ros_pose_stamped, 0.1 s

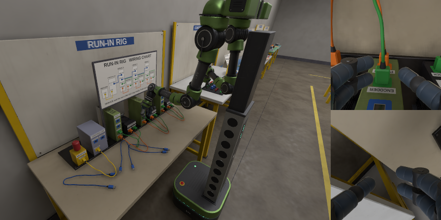R 359 -406 222, 39 6 -92, 57 76 29, 25, tips 0 -21 146, 12 21 146, -12 21 147. L 515 233 128, 10 -5 -99, 5 100 -4, 29, tips 0 24 145, 12 -23 146, -12 -23 147. Base. Camera -266 1067 843, 50 -71 -50, -80 -60 5
right_pose: {position: {x: 0.3585, y: -0.4061, z: 0.2218}, orientation: {x: 0.330, y: 0.922, z: 0.096, w: 0.177}}
right_gripper: {position: 0.0250}
right_thumb: {thumb_x: 0.0000, thumb_y: -0.0215, thumb_z: 0.1456}
right_index: {index_x: 0.0115, index_y: 0.0206, index_z: 0.1463}
right_middle: {middle_x: -0.0115, middle_y: 0.0207, middle_z: 0.1469}
left_pose: {position: {x: 0.5146, y: 0.2327, z: 0.1282}, orientation: {x: 0.024, y: 0.998, z: -0.022, w: 0.051}}
left_gripper: {position: 0.0294}
left_thumb: {thumb_x: 0.0000, thumb_y: 0.0239, thumb_z: 0.1451}
left_index: {index_x: 0.0115, index_y: -0.0227, index_z: 0.1463}
left_middle: {middle_x: -0.0115, middle_y: -0.0226, middle_z: 0.1466}
base: {forward: 0.0000, left: 0.0000, turn_left: 0.000}

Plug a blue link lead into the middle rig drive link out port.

right_pose: {position: {x: 0.3712, y: -0.3365, z: 0.1902}, orientation: {x: 0.472, y: 0.857, z: 0.114, w: 0.173}}
right_gripper: {position: 0.0249}
right_thumb: {thumb_x: 0.0000, thumb_y: -0.0217, thumb_z: 0.1457}
right_index: {index_x: 0.0115, index_y: 0.0203, index_z: 0.1464}
right_middle: {middle_x: -0.0115, middle_y: 0.0206, middle_z: 0.1470}
left_pose: {position: {x: 0.4742, y: 0.2724, z: 0.1563}, orientation: {x: -0.009, y: 0.997, z: -0.028, w: 0.069}}
left_thumb: {thumb_x: 0.0000, thumb_y: 0.0233, thumb_z: 0.1451}
left_index: {index_x: 0.0115, index_y: -0.0230, index_z: 0.1463}
left_middle: {middle_x: -0.0115, middle_y: -0.0225, middle_z: 0.1465}
